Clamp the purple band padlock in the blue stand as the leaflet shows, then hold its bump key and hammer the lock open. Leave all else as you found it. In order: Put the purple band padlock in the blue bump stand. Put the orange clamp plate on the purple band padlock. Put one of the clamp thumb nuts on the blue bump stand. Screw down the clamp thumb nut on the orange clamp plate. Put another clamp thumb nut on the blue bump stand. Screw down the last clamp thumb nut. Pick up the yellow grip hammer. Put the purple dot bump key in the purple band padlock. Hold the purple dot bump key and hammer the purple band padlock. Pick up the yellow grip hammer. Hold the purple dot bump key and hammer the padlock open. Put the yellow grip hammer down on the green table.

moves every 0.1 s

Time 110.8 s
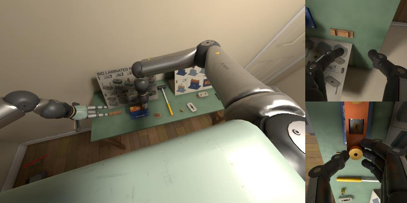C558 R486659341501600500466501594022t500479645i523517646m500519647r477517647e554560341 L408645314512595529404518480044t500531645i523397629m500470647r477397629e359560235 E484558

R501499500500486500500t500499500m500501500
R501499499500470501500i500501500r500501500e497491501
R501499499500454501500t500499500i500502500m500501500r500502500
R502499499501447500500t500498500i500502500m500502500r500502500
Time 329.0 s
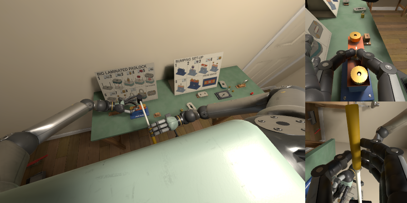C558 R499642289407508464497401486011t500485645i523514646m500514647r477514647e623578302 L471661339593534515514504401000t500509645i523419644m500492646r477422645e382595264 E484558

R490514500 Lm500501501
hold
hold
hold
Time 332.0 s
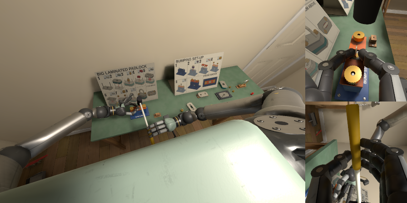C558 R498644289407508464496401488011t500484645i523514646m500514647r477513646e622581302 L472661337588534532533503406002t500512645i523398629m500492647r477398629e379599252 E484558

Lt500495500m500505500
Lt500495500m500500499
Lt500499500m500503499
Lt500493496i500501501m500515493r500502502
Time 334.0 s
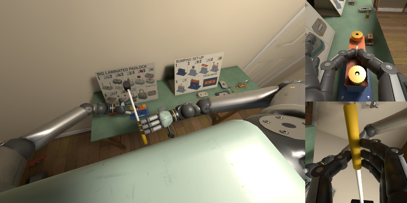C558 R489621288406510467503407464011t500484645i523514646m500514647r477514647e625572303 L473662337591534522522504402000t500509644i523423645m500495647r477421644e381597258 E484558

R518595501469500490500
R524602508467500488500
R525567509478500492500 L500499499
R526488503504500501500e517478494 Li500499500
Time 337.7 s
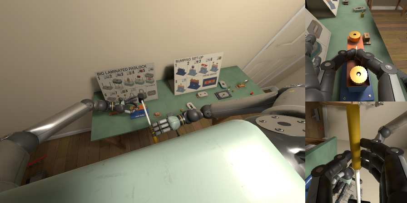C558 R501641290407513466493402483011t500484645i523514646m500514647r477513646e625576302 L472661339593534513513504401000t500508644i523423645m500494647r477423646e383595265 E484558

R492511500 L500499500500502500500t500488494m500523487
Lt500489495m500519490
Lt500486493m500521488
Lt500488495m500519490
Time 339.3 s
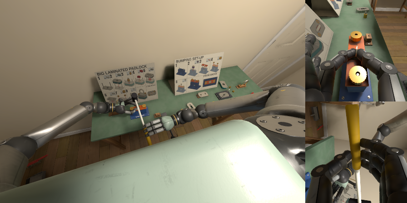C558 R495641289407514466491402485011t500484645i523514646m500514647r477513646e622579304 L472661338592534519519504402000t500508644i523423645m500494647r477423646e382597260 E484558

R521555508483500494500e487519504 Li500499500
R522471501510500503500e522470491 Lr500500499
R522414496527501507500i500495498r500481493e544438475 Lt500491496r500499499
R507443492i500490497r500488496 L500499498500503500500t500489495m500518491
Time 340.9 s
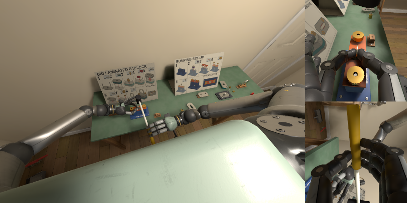C558 R498638289407516467491403479011t500484645i523515646m500514647r477513647e625575301 L473661337589534531532504405000t500509644i523422645m500495646r477423645e380599252 E484558

R494462499513500505500 L500499497500495500500t500484492m500524486
R481433503522500508500 L500500500500507500500t500484491m500528482
R474429501524500508500 L500499501500512500500t500482490m500531480
R485491494504500501500e493504509 L499499500500508500500t500484492m500528483r500501500
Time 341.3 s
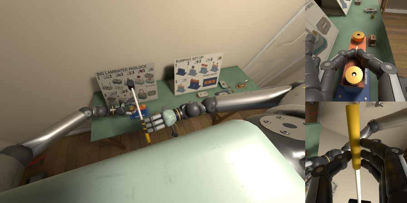C558 R491614289406516471499411453011t500484645i523514646m500514647r477514647e628567300 L472661337590534528528504404000t500508644i523422645m500495646r477422645e380599254 E484558

R501558494482500494500r500488495e483526513 Lt500487494m500523487
R513593501470500491500e477538513 Lt500493497i500501500m500516492r500501501
R520602507466500489500e472543511 Lt500492496
R522580508474500491500e479532506
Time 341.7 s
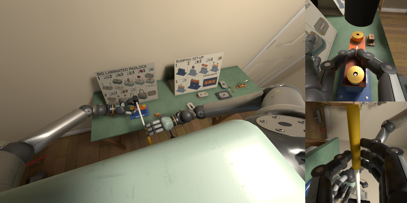C558 R495648290408515465488401490011t500484645i523514646m500514647r477513647e619582305 L472661337590534526526504404000t500509644i523423646m500494647r477423646e380598255 E484558

R521499503501501500500e511489493
R522426498524501507500i500493497r500483493e541446477 Lr500500499
R513427493523500506500m500487495r500486494 L500499499500504500500t500490495m500517491r500499499
R492493492502500500500i500487495r500490496 L500499500500512500500t500491496m500516492
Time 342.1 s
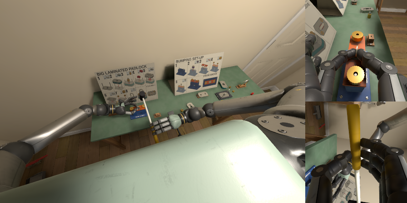C558 R503634290407516468492404474011t500484645i523515646m500514647r477513647e629569299 L472661338591534524524504403000t500509644i523423646m500494647r477423646e381598257 E484558

R481536496489500496500 L500499502500515500500m500518491
R486527499491500498500 Lt500489495m500523488
R496506499 Lt500487494m500525486
R500499496501500500500 Lt500483491m500526484
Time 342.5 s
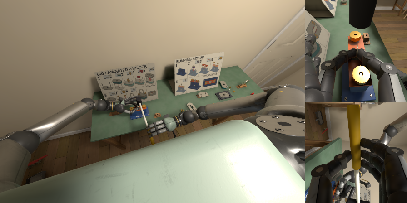C558 R498643289407515466489402486011t500484645i523515646m500514647r477513647e623578302 L472661337593534512511503401000t500509644i523423645m500495646r477423645e384595263 E484558

L500499498t500481490m500528482
R500494498503500500500 L501500498500494500500t500487493i500502501m500521488r500503501
R498483497507500501500 L502500495500479499500t500489495m500518490r500502501
R497473495510500502500 L501499493500474500500t500490496i500501500m500517492
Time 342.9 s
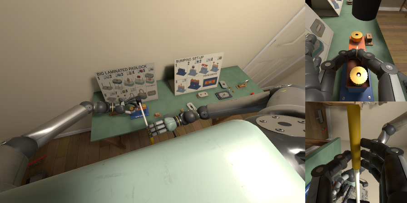C558 R498640288407517467489402481011t500484645i523515646m500514647r477513647e624576301 L472661337591534525525503403000t500509644i523424646m500495646r477424646e381599255 E484558

R498470494510500503500 L500499494500485500500t500488494i500499499m500520489r500499500
R493456498515500505500 L500499499501499500500t500486493m500524486
R479426503525500509500 L500500502500511500500t500485492m500528482e504491523
R475439501520499508500 L500500502500514499500t500486493m500527484
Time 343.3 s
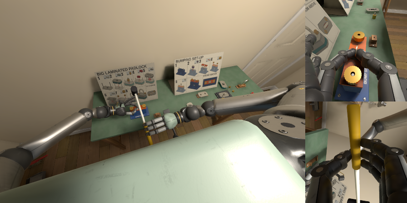C558 R493619289406517472497409458011t500484645i523515646m500514647r477513647e628568300 L472661338589534530530504405000t500508644i523423645m500494647r477423646e380600253 E484558

R488505494498499500500e490509512 Lm500528483
R504568495478500493500i500490496r500487495e482528514 L500499499500502500500t500487494m500524486
R515598502469501490500e476539513 Lt500485492m500527483
R520605508466500488500 Lt500486493m500527484
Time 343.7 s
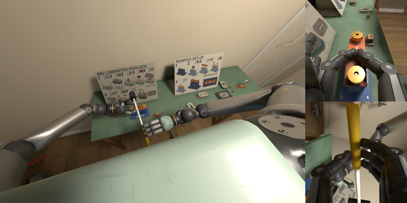C558 R493638288407517467490403478011t500484645i523515646m500514647r477513647e622577305 L472661338591534523524504403000t500508644i523423645m500494647r477423646e381598257 E484558

R522565507479500492500 Lt500492496i500501501m500518490r500501500
R522481502506500502500 Lt500493497m500516492
R522418497527501508500i500493497r500483493 Lt500490495i500499500m500520489r500499500
R508438493i500489496r500488495 L500499499500505500500t500487494m500523487
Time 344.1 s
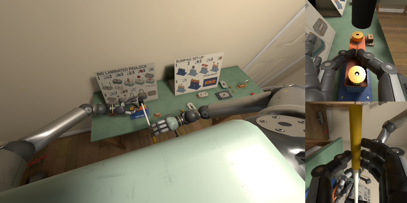C558 R502638290407517468490403479011t500484645i523515646m500514647r477512646e627572299 L472661337591534523524503403000t500509644i523423646m500495647r477424646e381598256 E484558

R488507492498500499500 L501499500500512500500t500489495m500520489
R481538497488499497500e475531522 L500500502500511500500t500491496m500518490
R488522500493499498500 Lt500490495m500523487r500500499
R497504498 L500499499t500487494m500524486
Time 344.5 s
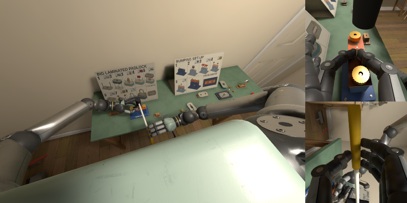C558 R498643288407516466488402484011t500484645i523515646m500514647r477513646e623577303 L472661337593534512511503401000t500509644i523423645m500495646r477423646e384595263 E484558

Lt500483491m500526484
Lt500481490m500528482
L500499499500501500500t500487494i500501500m500521489r500501501
R500497501 L500499498500498500500t500485493m500525486r500500501
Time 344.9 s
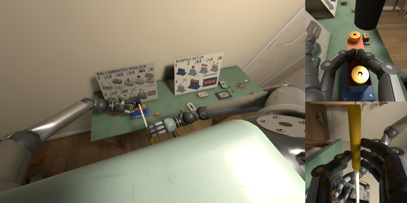C558 R498643288407517466488402484011t500484645i523515646m500514647r477513646e623577303 L472661338593534512511504401000t500509644i523423645m500495646r477423645e384595265 E484558

R501487502505501502500 L502500495500484500500t500487494m500522488r500501501
R502477501509501505500 L502500493500473500500t500492496m500515492
R501472498511501505500 L500499494500480500500t500490496m500516492
R497465499512500505500 L500499497500495500500t500488495i500499500m500520489
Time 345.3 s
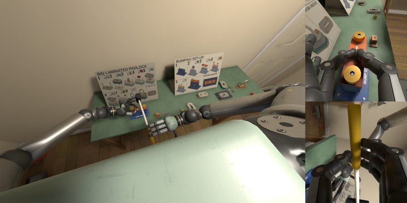C558 R499635289406516469492404474011t500484645i523515646m500514647r477513646e627573301 L473661337587534536537504407000t500508644i523424645m500494647r477423646e380601249 E484558

R486439503520500507500 L500500501500509500500t500487494m500525486r500499499e503492519
R478433502523500508500 L500500502500516499500t500486492m500529482
R487489496504500502500 L499499501500511500500t500484491m500531480
R500554493483500494500 Lt500481489m500533477
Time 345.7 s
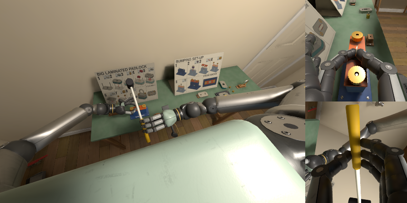C558 R492618289405515472499410456011t500484645i523514646m500514647r477514647e628568300 L472661337591534522523504403000t500508644i523423645m500495647r477423645e381598257 E484558

R510589500471500490500e475537517 Lt500484491m500529481
R515601507467500489500e469543517 Lt500490495i500501500m500521488r500502501
R516587510472500490500e472539510 Lt500493497m500516492
R517513503496500498500e503499497 Lr500501500
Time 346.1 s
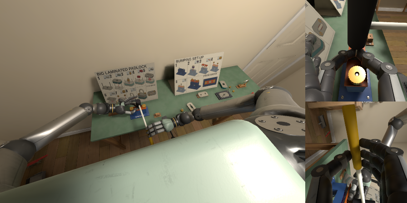C558 R497656291408515465485401498012t500484645i523511645m500514647r477517647e617585305 L472661337591534522522504403000t500508644i523424646m500495647r477424645e381598257 E484558

R518437497521501506500i500494498r500482493e535454482 Li500499500r500499500
R513419492526501507500 L501499498500502500500t500491496m500517491
R497476491507500502500i500487495r500490496 L501500499500508500500m500516492
R485526495491499498500 L500500501500511500500m500517491
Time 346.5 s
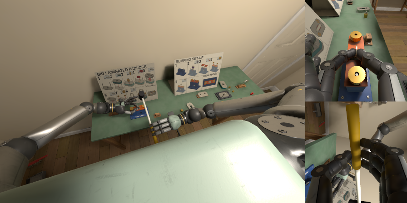C558 R501637290406517469491403476011t500484645i523514646m500514647r477514646e627572301 L472662338592534518518504402000t500508644i523422645m500494647r477422645e382597262 E484558

R487527499491500498500 L500500502500508500500t500490495m500522488
R495509500 L500499500500503500500t500488494m500525486
L500499498t500484492m500526485
Lt500481490m500528482
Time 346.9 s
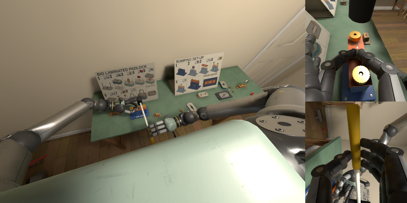C558 R499644289407516468489402484011t500484645i523515646m500514647r477513646e623578302 L472662338593534511511504401000t500509644i523422645m500495646r477422645e384596264 E484558

Lt500485493m500524486
Lt500490496i500501500m500518491r500502500
R500490499503499500500 L501500497500489500500t500489495m500519490r500501500
R500478498505498501500 L502500494500475500500t500491496m500516492
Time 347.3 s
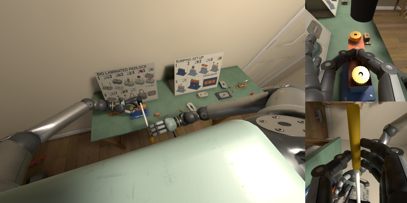C558 R499642289407516468489402483011t500484645i523515646m500514647r477513646e624576302 L472662337592534517517504401000t500509644i523424646m500496646r477424646e383597260 E484558

R500471497508498502500 L501499493500476500500t500488494i500499500m500519490r500499500
R499470497510499503500 L500499495500488499500t500486493m500522487
R488450501517500506500 L500500499500502499500t500484492m500527484r500499500
R473424502525500510500e504480502 L500500501500513500500t500483491m500530481
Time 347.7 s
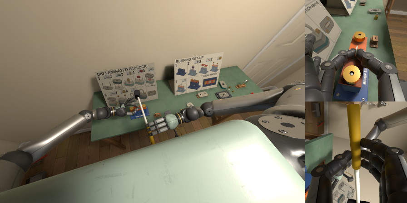C558 R496626289406517469494406467011t500484645i523515646m500514647r477513646e628570300 L472662337588534534535503406000t500508644i523422646m500495647r477423645e380602250 E484558

R476460497513499505500 L499499501500512500500t500481490m500533478
R493532493490500497500 L500499500500505500500t500481489
R508580497474501492500i500490496r500486494 Lt500484491m500528482r500501500
R518596505469500490500 Lt500490495i500501500m500520489r500502501
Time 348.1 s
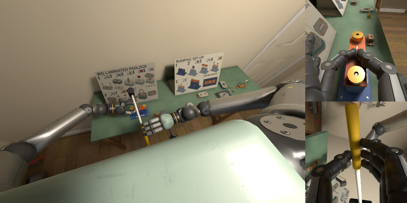C558 R492632288407516468493404473011t500484645i523514646m500514647r477514647e624575304 L473661337591534524525504403000t500508644i523422646m500495647r477423645e382599255 E484558

R522600511468500489500r500488495 Lt500493497m500516492r500501500
R523546507485500494500e491513503
R523461500513500503500i500492497r500484494e527463489
R522414496528500508500i500495498m500486494r500481493e546438472 L500499498500501500500t500488494i500499499m500521488r500499499e501497505
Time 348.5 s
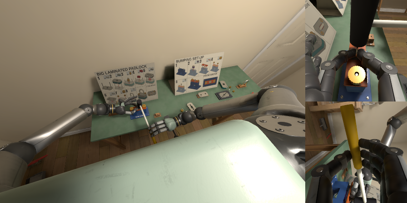C558 R502648291408515464487401491012t500484645i523515646m500514647r477513646e623577303 L472661337591534524525503403000t500509644i523424646m500495647r477424646e381599254 E484558

R505450492516500505500i500488496r500489496e521470485 L501499499500507500500t500486493m500524486e505492518
R483513492496500499500 L501499501500513500500t500490495m500518490
R479533497489500497500 L500500502500511500500m500520489
R490516499 Lt500488495m500523487
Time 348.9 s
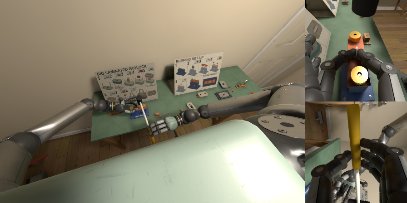C558 R499642289407516465489402485011t500484645i523515646m500514647r477513646e623576303 L472661338593534513512503401000t500509644i523423645m500495646r477423645e384596264 E484558

L500499498500501500500t500485492m500525485
Lt500481490m500526483
Lt500482491
Lm500527483
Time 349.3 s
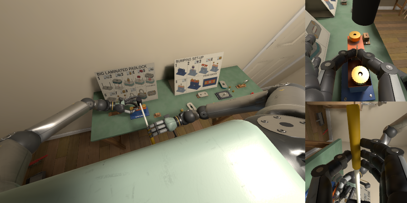C558 R499643289408516465488402486011t500484645i523515646m500514647r477513646e623576304 L472661338593534512511503401000t500509644i523423645m500495646r477423645e384596264 E484558

R499495500502500501500 L501500498500495500500t500480489m500531479
R500485499505500503500 L502500495500481500500t500484492i500501501m500526484r500500501
R501476498509500504500 L501499493501474500500i500500501
R501472498510500504500 L500499494501483500500t500482490m500528482
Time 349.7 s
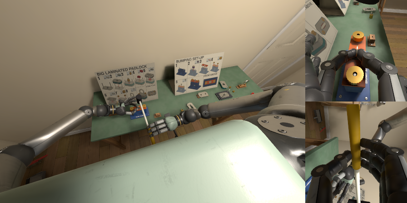C558 R499637289407515466491402479011t500484645i523515646m500514647r477513646e625574302 L473661337588534532533504406000t500509644i523423645m500495646r477422645e380601250 E484558

R494460500514500505500 L500499498500497500500t500480489m500532479
R478432502523500508500 L500499501500510500500m500533478
R472437500521499507500 L499499501500514499500i500500499
R486501494500499500500e490508512 L499499500r500500499
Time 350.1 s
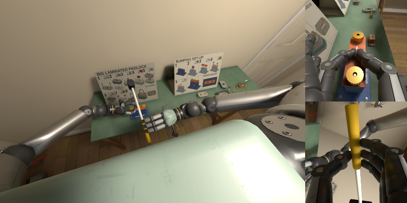C558 R492615290406515470500411454011t500484645i523514646m500514647r477514647e628567301 L472661337591534526526504403000t500508643i523423646m500495646r477423646e381600254 E484558

R502562494480500494500e482527515 L499499499500503500500t500485492m500527483
R515593501470501490500e476538513 L500499499t500491496i500501501m500519490r500501500
R521602508467501489500e472543511 Li500501501
R522576509475500492500 Lt500493497m500516492
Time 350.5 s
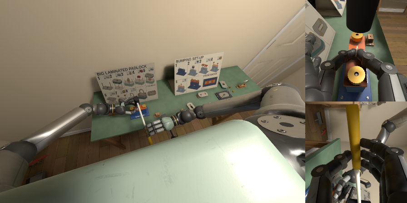C558 R496649290408514465488401492011t500484645i523514646m500514647r477514647e618581306 L472661337591534523523504403000t500508644i523423646m500495646r477424645e381599256 E484558

R522495503501500500500 Lr500499500
R523425498525500507500i500495498r500482493 Lt500491496i500499500m500517491
R513429493523500507500i500492497r500486494 L500499498500503500500i500499499m500517491
R491493491502500500500i500488495r500490496 L501499500500510500500t500491496m500516492
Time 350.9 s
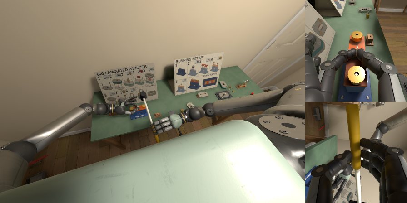C558 R505635291407515467493403476011t500484645i523515646m500514647r477513646e629569299 L472661338591534522522504403000t500509644i523423646m500494647r477423645e382599257 E484558

R479532495490500497500 L500499502500512500500t500491496m500518491
R485526499492500498500 L500500502500508500500t500489495m500522488
R496505500 Lt500490495m500521489
Lt500487494
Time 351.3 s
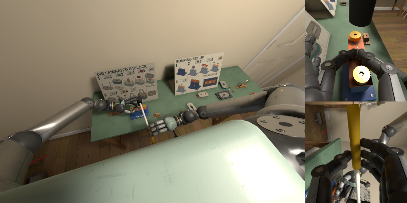C558 R499643289407514465490401486011t500484645i523515646m500514647r477513646e623577302 L472661337593534511510504401000t500510644i523423645m500496646r477423645e385596263 E484558

Lt500485493m500522487
Lt500490496i500501501m500516492r500501500
Lt500488494i500500501m500520489r500500499
L500499499500503500500t500486493m500523487
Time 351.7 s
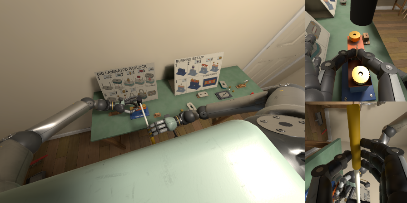C558 R499643289407515465490402486011t500484645i523515646m500514647r477513646e623577303 L472661338593534511511504401000t500509644i523423645m500495646r477424645e384596264 E484558

L500499499500505500500t500483491m500526484r500499500
L500499500500504500500t500484492m500525485
Lt500490495m500517491r500501501
Lt500491496i500500499m500515492
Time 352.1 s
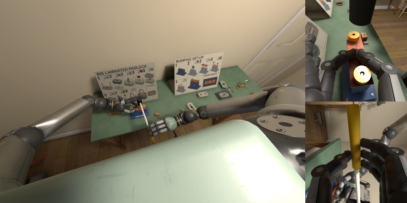C558 R499643289407515465490402486011t500484645i523515646m500514647r477513646e623577303 L472661338594534506506504400000t500509644i523423646m500495646r477423645e386595268 E484558

hold
Lr500499500
L500499500
hold
L500499500
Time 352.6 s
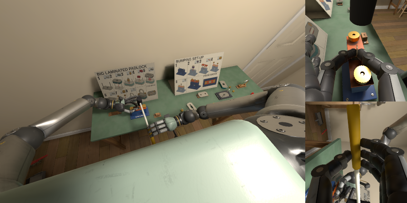C558 R499643289407515465490402486011t500484645i523515646m500514647r477513646e623577303 L472661338594534506506504400000t500509644i523423645m500495646r477422645e386595268 E484558

hold
Lt500489495m500517491
L500499500t500487494m500520489
L500499500500499500500t500484492m500524486
L500499498500495500500t500482490m500527483
L500499496500490500500t500479489m500529481
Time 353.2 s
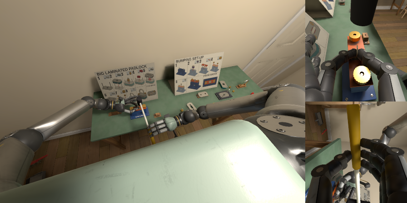C558 R499643289407515465490402486011t500484645i523515646m500514647r477513646e623577303 L472661338593534511511503401000t500509644i523423645m500496646r477422645e385596266 E484558

L500499496500492500500t500479488m500530480
Lt500484491i500501501m500524485r500501500
Lt500490496i500502501m500516492r500502500
Lt500491496i500501501m500514493
